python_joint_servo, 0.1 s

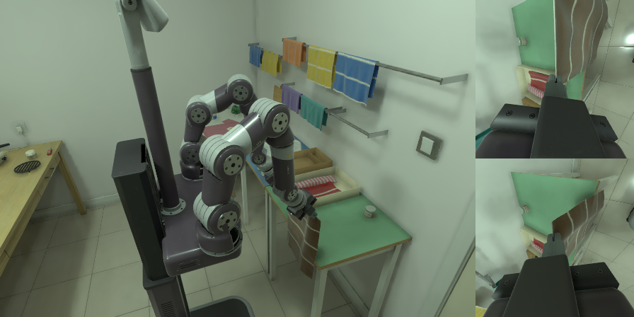R joints -16 12 42 119 1 -32 90, 432 -81 207, 60 17 -79, -76 -21 -62, 2. L joints -14 14 39 122 0 -33 -90, 429 96 203, 59 -15 -80, -77 19 -60, 2. Torso joints 785. Base. Camera -26 -772 927, 22 83 -50, 95 -29 -6
right.servo_j([-0.288, 0.210, 0.740, 2.077, 0.019, -0.553, 1.568])
right.gripper.move(0.002)
left.servo_j([-0.249, 0.252, 0.684, 2.123, 0.003, -0.567, -1.572])
left.gripper.move(0.002)
torso.move(0.785)
base.move(0.000, 0.000, 0.000)

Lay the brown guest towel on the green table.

right.servo_j([-0.271, 0.324, 0.734, 1.965, 0.005, -0.513, 1.575])
right.gripper.move(0.003)
left.servo_j([-0.236, 0.364, 0.678, 2.013, -0.003, -0.527, -1.565])
left.gripper.move(0.004)
